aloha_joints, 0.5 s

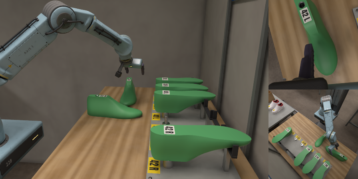R joints -27 44 22 78 14 40 -70, 532 504 165, 3 64 -77, 99 -11 -5, 72. Torso joints 477. Base. Camera 689 -705 433, -10 95 -29, 99 10 0
[-0.469, 0.770, 0.383, 1.359, 0.241, 0.695, -1.229, 1.00, 0.477, 0.000, 0.000, 0.000]

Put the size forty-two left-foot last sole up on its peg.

[-0.667, 0.916, 0.309, 1.102, 0.111, 0.862, -1.266, 1.00, 0.477, 0.000, 0.000, 0.000]
